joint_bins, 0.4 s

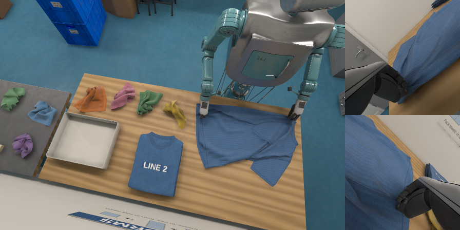R joints -23 13 -3 112 4 -48 10, 315 -258 795, 0 0 -100, 100 1 0, 0, tips 17 42 122, 23 55 124, 5 57 124. L joints -47 16 7 119 14 -24 4, 218 313 812, 15 0 -99, -99 0 -15, 0, tips 15 -43 123, 21 -57 125, 4 -56 125. Torso joints 419. Base. Camera 816 -358 1982, -36 -8 -93, -20 98 -1

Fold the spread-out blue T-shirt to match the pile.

128 128 128 130 128 127 128 1 128 128 128 128 127 127 128 127 128 128 128 128 128 128 128 128 0 128 128 128 128 128 128 128 128 128 128 128 128 128
